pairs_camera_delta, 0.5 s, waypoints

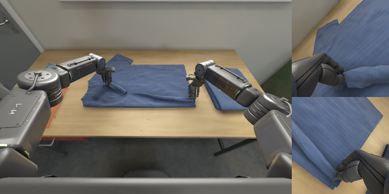R 269 5 721, 0 96 28, 0 -28 96, 0, tips 12 32 106, 18 43 106, 4 45 106, -11 40 102, -23 41 92. L -234 -91 787, 0 80 59, -1 59 -80, 0, tips 12 -33 105, 19 -44 106, 2 -42 105, -11 -40 103, -23 -41 92. Base. Head 0 54. Camera 1429, 0 -58 -82

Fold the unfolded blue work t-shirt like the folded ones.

R: position x=+0 y=-4 z=+3 rotation rx=+2.6 ry=+0.1 rz=+0.2 grip=+48 thumb thumb_x=+0 thumb_y=-22 thumb_z=-1 index index_x=-1 index_y=+26 index_z=-1 middle middle_x=-1 middle_y=+24 middle_z=-1 ring ring_x=+0 ring_y=+29 ring_z=+0 little little_x=-1 little_y=+29 little_z=+0 | L: position x=+0 y=-2 z=+3 rotation rx=+1.2 ry=+0.0 rz=+0.0 grip=+48 thumb thumb_x=+0 thumb_y=+24 thumb_z=+0 index index_x=-1 index_y=-24 index_z=-1 middle middle_x=+1 middle_y=-27 middle_z=+0 ring ring_x=+0 ring_y=-28 ring_z=+0 little little_x=-1 little_y=-27 little_z=+0 | base forward=+0 left=+0 turn_left=+0.0
